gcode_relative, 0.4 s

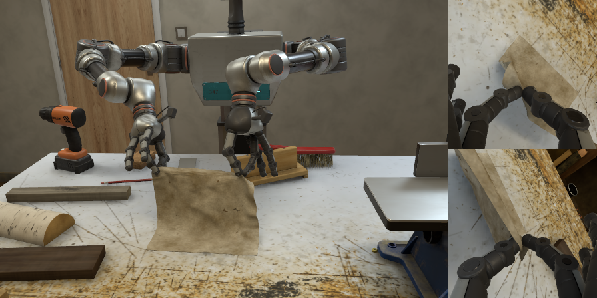R 783 -130 156, 67 35 -66, 74 -38 55, 0, tips 0 -8 145, 23 77 145, 0 7 149, -23 78 145. L 786 77 158, 46 -1 -89, 55 -79 29, 0, tips 0 9 145, 23 -78 145, 0 -7 147, -23 -78 145. Base. Camera 1655 158 535, -93 -13 -35, -12 99 -4

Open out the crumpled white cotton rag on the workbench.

T1 G91 G1 X-58.2 Y0.6 Z-58.9 A0.0 B6.7 C0.2 S0.0
T2 G91 G1 X-54.5 Y0.5 Z-59.1 A1.8 B11.7 C0.3 S0.3
